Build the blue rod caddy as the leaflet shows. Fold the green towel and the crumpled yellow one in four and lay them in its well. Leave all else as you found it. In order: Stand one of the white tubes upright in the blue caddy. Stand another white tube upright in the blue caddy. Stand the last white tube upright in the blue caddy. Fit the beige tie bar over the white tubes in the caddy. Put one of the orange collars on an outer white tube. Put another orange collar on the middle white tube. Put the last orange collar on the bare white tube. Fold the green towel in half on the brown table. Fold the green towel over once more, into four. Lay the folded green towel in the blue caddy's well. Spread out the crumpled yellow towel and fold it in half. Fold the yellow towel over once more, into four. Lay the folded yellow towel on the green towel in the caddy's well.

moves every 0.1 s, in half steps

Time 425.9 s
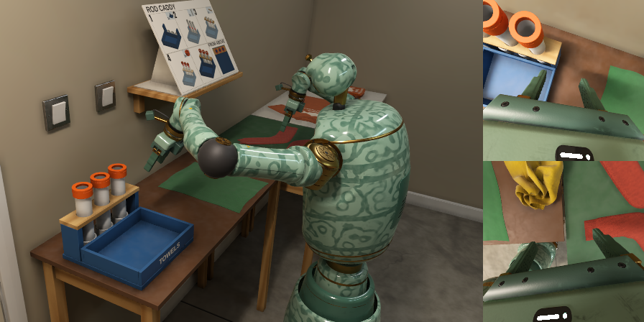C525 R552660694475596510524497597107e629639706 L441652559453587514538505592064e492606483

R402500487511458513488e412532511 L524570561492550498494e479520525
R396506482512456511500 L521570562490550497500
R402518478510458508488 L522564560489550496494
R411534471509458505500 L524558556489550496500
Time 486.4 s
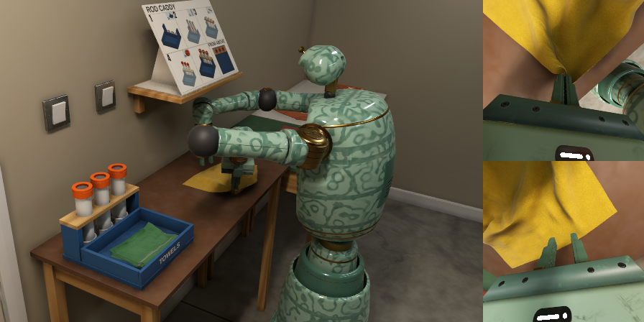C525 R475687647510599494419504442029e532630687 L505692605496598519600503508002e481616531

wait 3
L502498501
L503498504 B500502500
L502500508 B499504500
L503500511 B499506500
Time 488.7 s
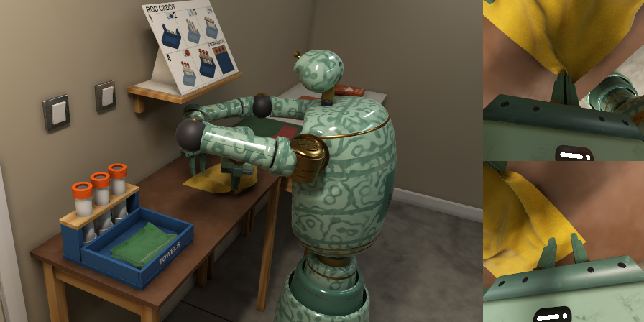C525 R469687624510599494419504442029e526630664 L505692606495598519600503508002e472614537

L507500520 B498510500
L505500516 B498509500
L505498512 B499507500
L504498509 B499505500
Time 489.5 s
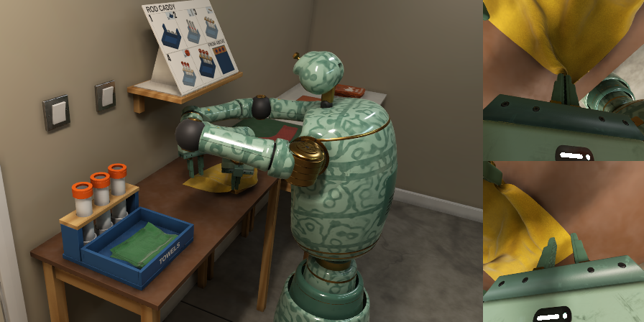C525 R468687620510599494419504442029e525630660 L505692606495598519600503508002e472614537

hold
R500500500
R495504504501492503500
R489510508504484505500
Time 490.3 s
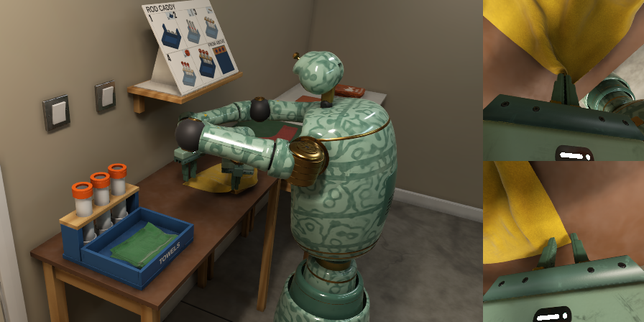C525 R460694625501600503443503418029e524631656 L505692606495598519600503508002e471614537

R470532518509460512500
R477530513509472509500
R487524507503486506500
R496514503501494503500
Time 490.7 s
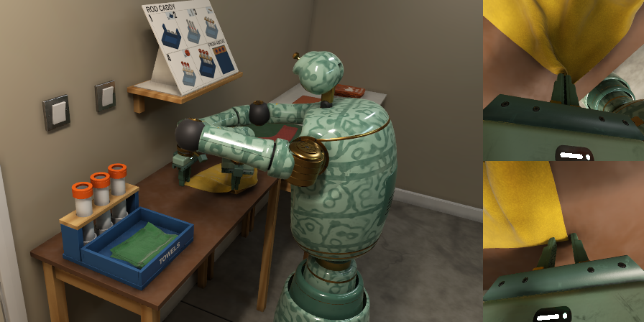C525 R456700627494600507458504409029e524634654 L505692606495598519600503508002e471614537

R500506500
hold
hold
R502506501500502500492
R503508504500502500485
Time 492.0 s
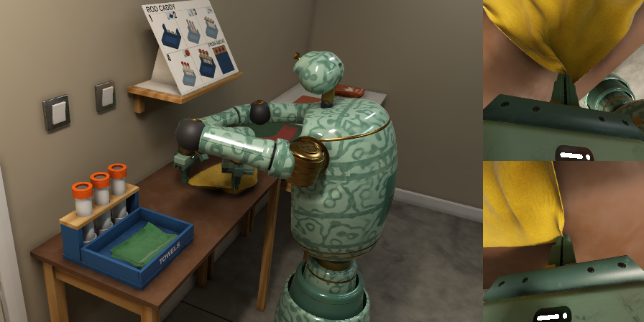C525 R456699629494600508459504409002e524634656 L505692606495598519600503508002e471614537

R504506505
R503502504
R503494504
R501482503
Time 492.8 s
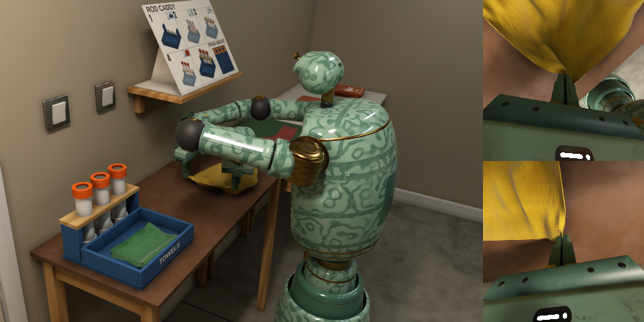C525 R457693630494600508459505409002e524630658 L505692606495598519600503508002e472614537

hold
hold
R513496501498510499500 L503496495500502500500
R531492506497520496500 L503494486501506498500
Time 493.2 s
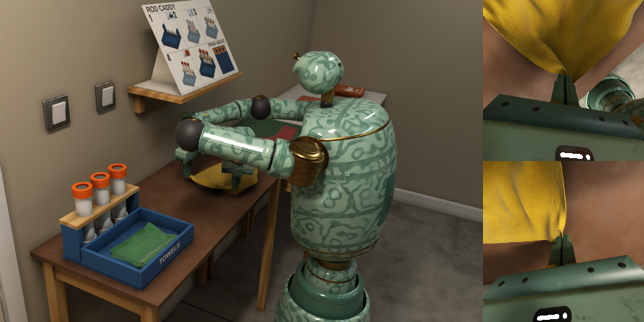C525 R459693630495600507454504411002e525630659 L505692605496598519600503506002e471614537

R556488510495534493500 L507490474501512498500
R575484514491546491500 L510488465502516496500
R587482516490554490500 L509486459502516496500
R593482517489558487500 L510484457502518496500
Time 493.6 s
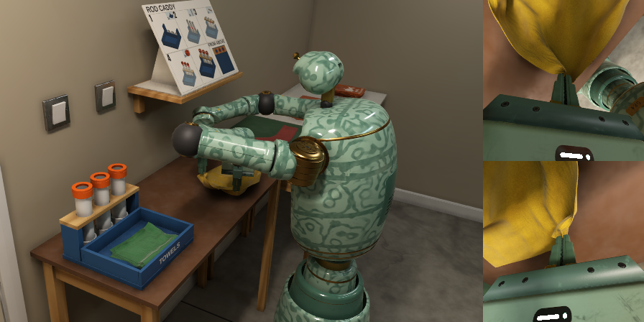C525 R475690633502600501427502432002e531629673 L507689597501598521600501495002e471614528

R594482515487560486500 L510484457502518496500
R593480514488560489500e555524569 L509484459500518496500
R589474512489558492500 L504478463501520498500
R586468510489558494500 L496468470502520501500
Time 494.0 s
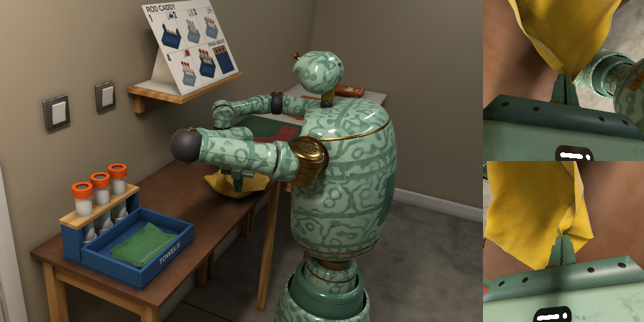C525 R494685636505599490405502470002e543634688 L508684589506597522598499480002e471613516

R579456502488558500500 L484456480504518505500
R574446498489560508500 L476448489505518507500
R571440496490558510500 L472442494504520509500
R566436495490556510500 L471436498506518510500
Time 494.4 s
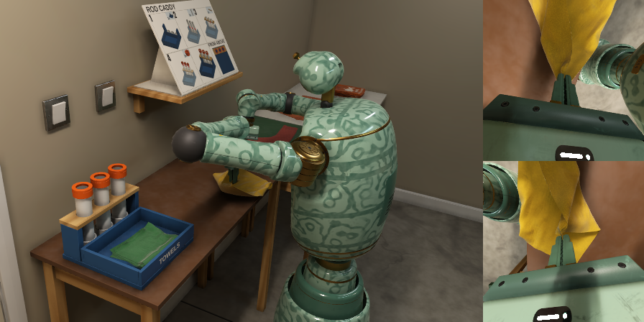C525 R510673635492598482401494513002e557636699 L503673587504597525594505466002e474608507

R557428495492546510500 L479430497506514510500
R551420494496536511500 L490422497506512510500
R540412494500522512500 L504412497506508510500
R531402494502510513500 L514404496505504512500
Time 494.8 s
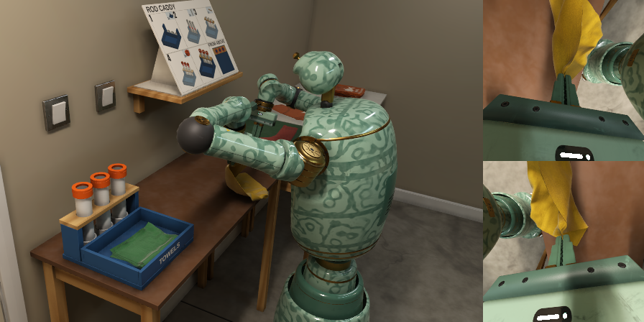C525 R520655634478596483408486535002e562631703 L501655586498595530591514460002e478600502

R526398494503506511500 L518400496505502512500
R524398493503506511500 L518400496505502512500
R524398493502504513500 L518400496505502512500
R524398493502504513500 L517400498506502510500
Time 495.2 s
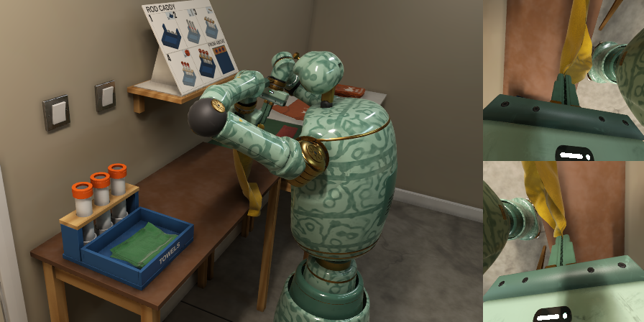C525 R525633633469594486411476538002e561617702 L505633585490594534588524460002e484587499

R524402493505504512500 L519402499506502510500
R523410492503504511500 L517410498506502510500
R517430494502502508500 L513432498504500509500
R511456497502502505500 L508456498502500505500
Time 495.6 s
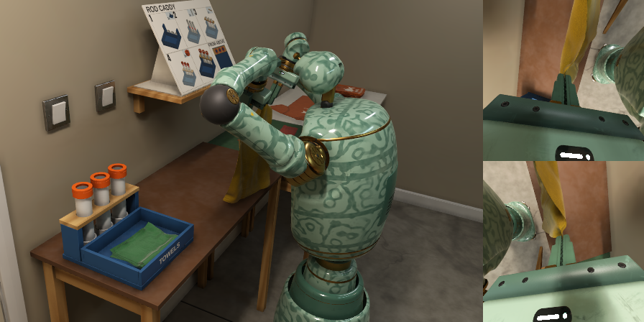C525 R529616632462592489414469540002e562603699 L508616585484592537586531460002e491579498

R504480500 L503478499
hold
R500498500
hold
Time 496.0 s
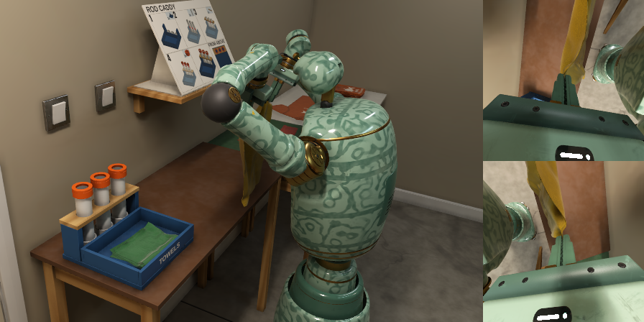C525 R530614632461592489414469540002e562601699 L508614585484591537586531460002e492577498

hold
hold
hold
hold
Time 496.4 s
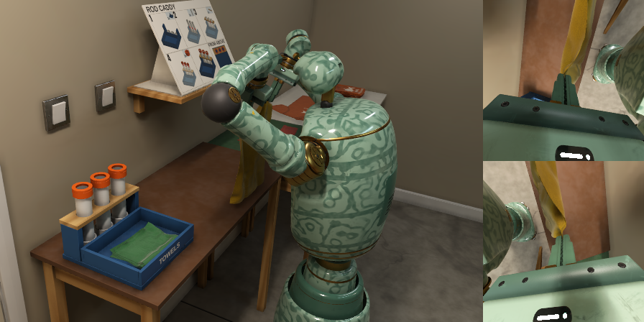C525 R530614632461592489414469540002e562601699 L508614585484591537586532460002e492577498

hold
hold
hold
hold
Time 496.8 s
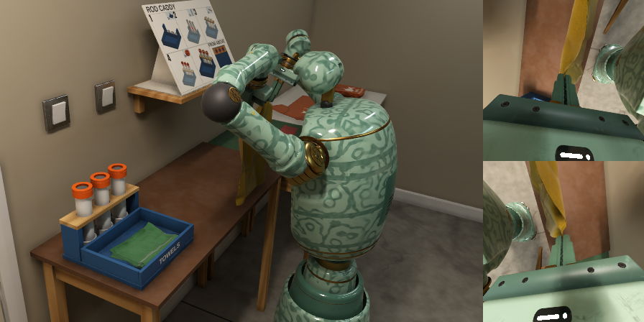C525 R530614632461592489414469540002e562601699 L508614585484591537586531460002e492577498

L502498501
hold
hold
hold
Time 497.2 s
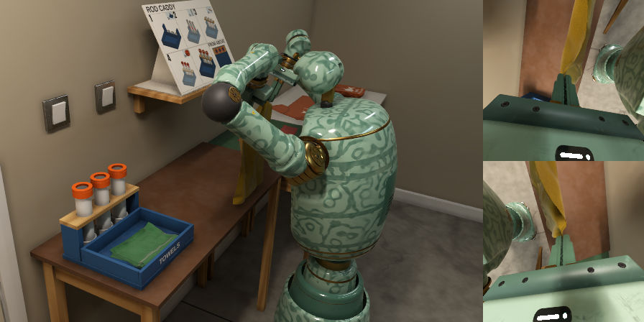C525 R530614632461592489414469540002e562601699 L508614585484591537586531460002e492577498

hold
hold
hold
hold
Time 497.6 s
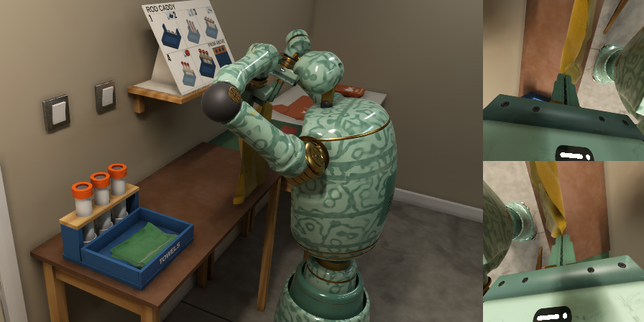C525 R530614632461592489414469540002e562601699 L508614585484591537586532460002e492577498

hold
hold
hold
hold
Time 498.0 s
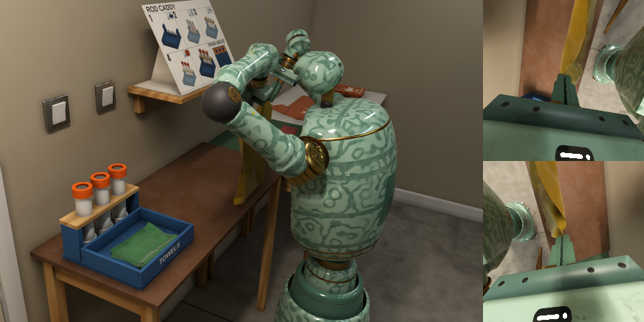C525 R530614632461592489414469540002e562601699 L508614585484591537586532460002e492577498

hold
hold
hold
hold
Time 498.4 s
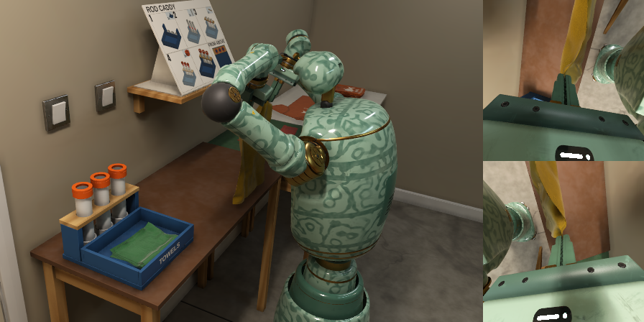C525 R530614632461592489414469540002e562601699 L508614585484591537586531460002e492577498

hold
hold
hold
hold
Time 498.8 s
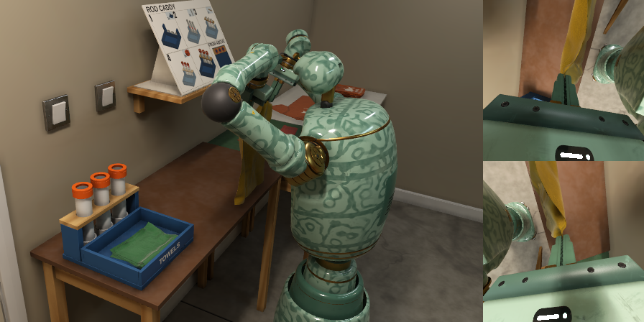C525 R530614632461592489414469540002e562601699 L508614585484591537586531460002e492577498

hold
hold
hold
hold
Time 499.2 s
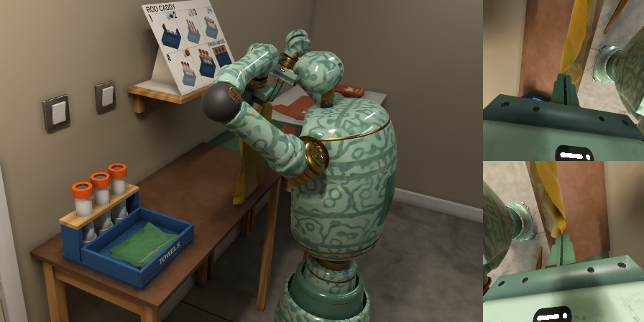C525 R530614632461592489414469540002e562601699 L508614585484591537586531460002e492577498

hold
R500500500 L500500500
R494508503503500504500 L492508502503500504500
R482518508502500508500 L482518508503500506500
R464532516505500512500 L465532517505500512500
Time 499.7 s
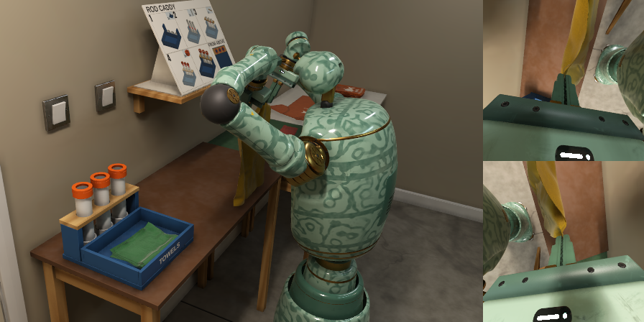C525 R528616632459591490415466540002e563602700 L506616586482591538585534460002e491579498

R451546523507500516500 L450544525506500517500
R443552528508502514500 L442552527506500517500
R438554530509502512500 L436554529504498514500e473530515
R433554531510502508500 L433554531500498512500
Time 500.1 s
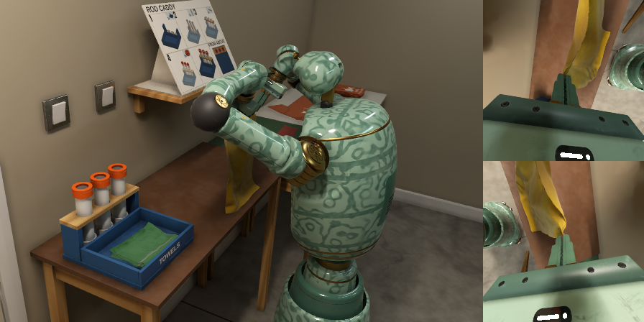C525 R515627638451587495419456538002e564610703 L494627592472587541581544462002e485585501

R433554531507504504500 L433554531498496508500
R434556532507504504500 L433556531496496507500
R435560531507504504500 L435560531498496508500
R438564530509502505500 L438564530500496509500
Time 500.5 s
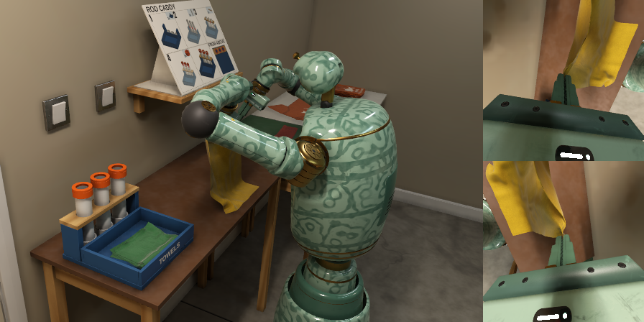C525 R501640645449586501420452537002e562618703 L479640599467586538580548463002e479593507

R442566527508502507500 L439566528500498509500
R443568526507504508500 L442568527500498512500
R444568526505504507500 L443568526500498512500
R445566525506502506500 L445564525501498510500
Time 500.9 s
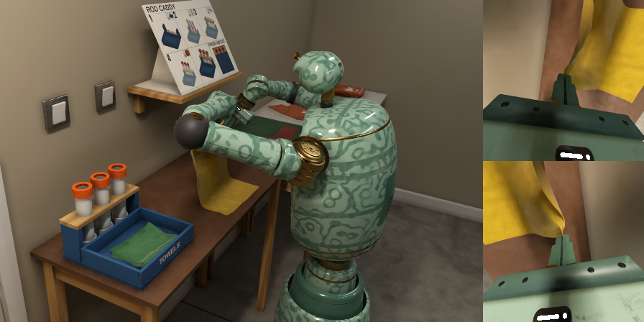C525 R488655651446584507423447536002e561627703 L466655605460584537577553464002e474603513

R449562522506502506500 L448560524501498507500
R463546518506502506500 L461546517501498507500
R477528513 L475528512502498505500
R488512505 L488512505
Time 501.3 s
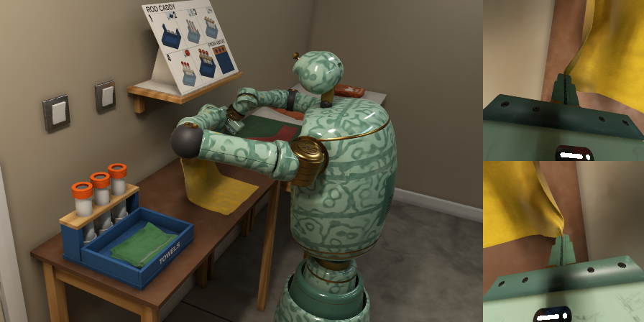C525 R480665655444582510425444535002e559634701 L458665609456582537575556465002e471611517

hold
hold
R503498499
hold
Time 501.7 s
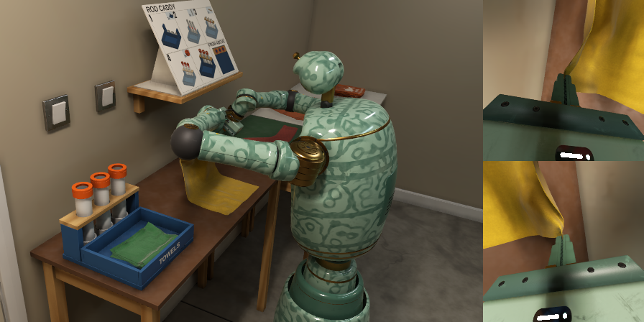C525 R479666656443582511425444535002e559634701 L457666609456581537575557465002e471611517

hold
R503500499 L503500499
R510504494498500495500 L510504494497500494500
R521508486493500487500 L521510486492500486500
R540516476487502474500 L538518477485500473500
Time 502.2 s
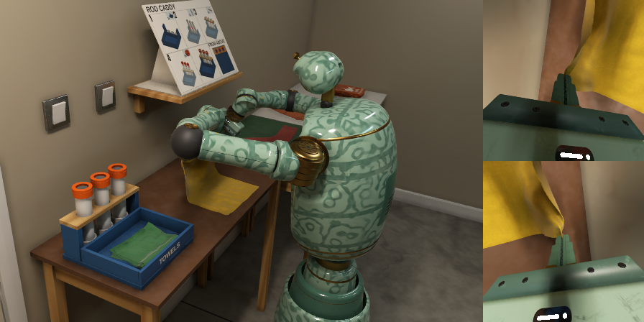C525 R481667654447584509423448536002e559634701 L459667608460585535577552464002e471611517

R557524467482502463500 L554526468482502463500
R564530462482500463500 L561532463480502462500
R565536460483500468500 L564536462483502465500
R565542460487502477500 L563542464488502475500
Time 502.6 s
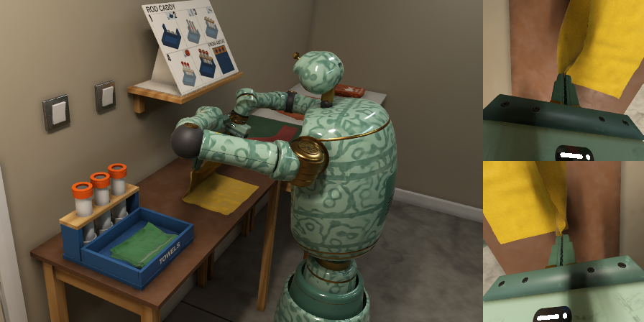C525 R494674647470595498413474542002e558636700 L472674600484596523587525458002e472611516

R564544462493502484500 L561546463494502485500
R560544465496500491500 L559546464496500491500
R557542467498500495500 L554544468497500494500
R543532476498502495500 L540532476
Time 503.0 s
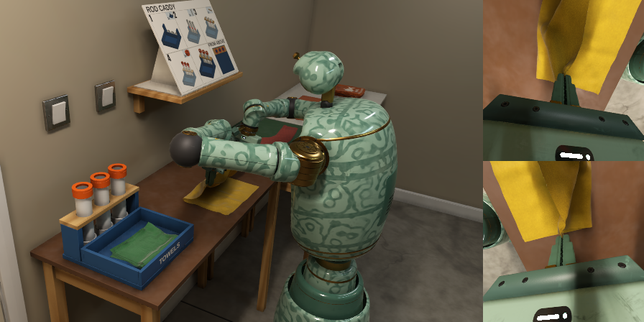C525 R507683639477597494412482543002e561642700 L484683593492598520588517456002e471615513

R527520485 L527520485499500497500
R514510492 L514510492
L504502497498500499500
hold
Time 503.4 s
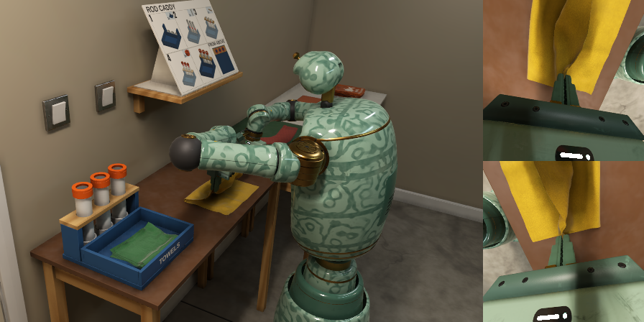C525 R511686637479598494412484544002e561644700 L488686591493598519589515456002e471617512

hold
hold
R506504497499500497500 L507504495
R514508492497498496500 L515510490499500497500
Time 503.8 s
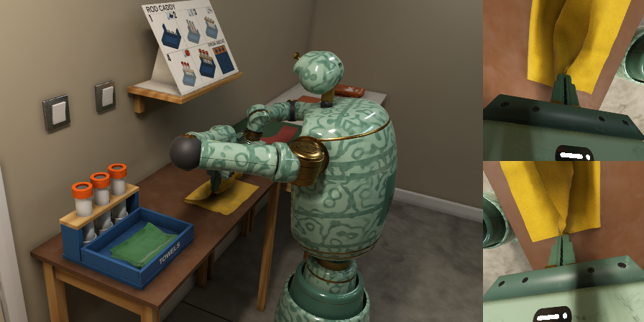C525 R511687637480598494412484544002e561644700 L488687590493598519589515456002e471617512

R523516483497498494500 L523518483497500494500
R530522478496498491500 L533526477496498491500
R535526474495498488500 L540532474496498491500
R538528473495498488500 L540532472494498490500
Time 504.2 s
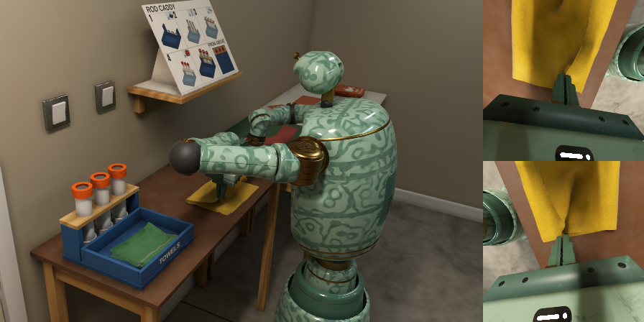C525 R517691632486599490410491543002e561648699 L495692586498599517590509457002e471620511

R537526475494498490500 L539530471494498490500
R533524477494498490500 L538528473496498491500
R524518481496498491500 L528522481498498492500
R517512486498498495524 L518514487498498495524
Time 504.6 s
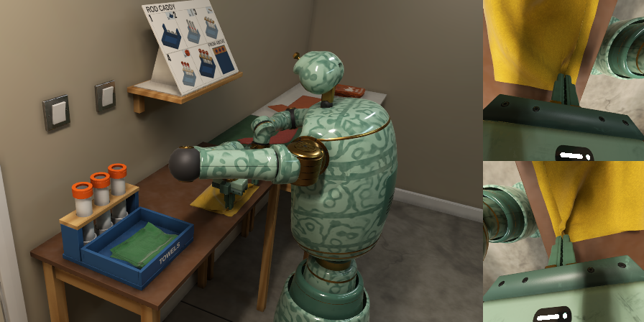C525 R524697627493599487409499542002e562652697 L502698581504599514591502458002e471624509

R511504492 L511506492
R509500496500500500511 L510502494498500499508
R514500496498500499500 L513498493
R520496493497500496509 L518494492499500497509
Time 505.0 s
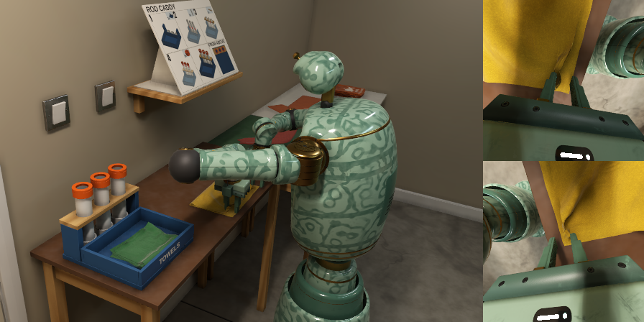C525 R526697626494599486409501542027e562653697 L504699579506599513591500458027e471624509

R525482488498500495500 L526480489498500495500
R526468487498496495500 L530464491497498494504
R510458494497486496500 L524454506497486496500
R491456504498474499505 L518456526498474499505
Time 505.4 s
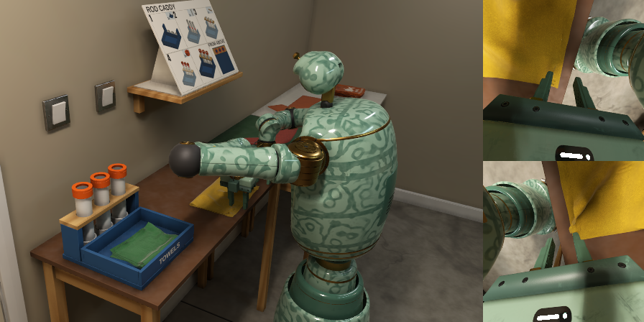C525 R530691624498599484407504537036e560651697 L510692578508599512593496463040e471619511

R472466514499458502500 L512472548499458502500
R460480519500446504500 L514490562499446502504
R453490522500440504500 L514500569498442504500
R453494522500440504504 L513502571500440504505
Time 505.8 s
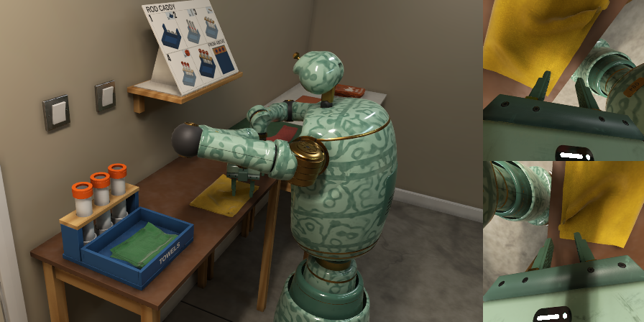C525 R522686628502599485400502501041e557643698 L513689591502599512600498498049e471612528

R453496522499438506500 L513502571500438504500
R453500522499438506500 L514502569501438503500
R453502522499440506500 L514502569501438503500
R452504521501440507500 L514502569500438504500
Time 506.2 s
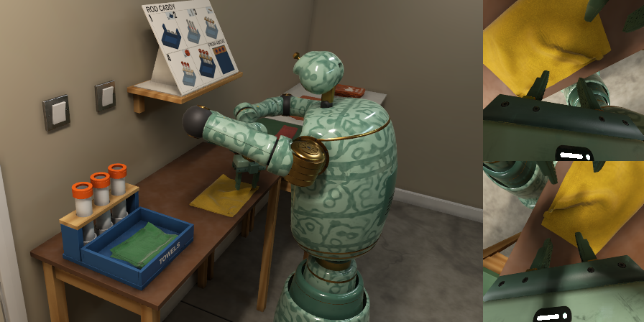C525 R512686633506599486410499456045e553637697 L515690606494599510590501544054e476607549

R452508521501438507500 L514502569500438504500
R453512522500438504500 L515502568501440503500
R454514521500440504500 L514500565501442503500
R457514520501446507500 L513500560500446504500
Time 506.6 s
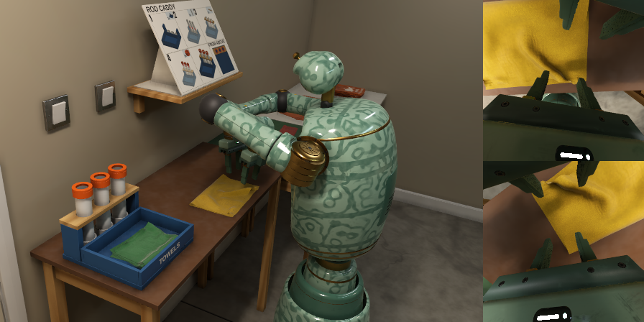C525 R501689638508599490439497421045e548632694 L518691621487599504561505579054e486603567

R469512515499460506500 L512500545501458503500
R481506510500472504500 L509500530502474501500
R491502504 L502500513502488501500
hold
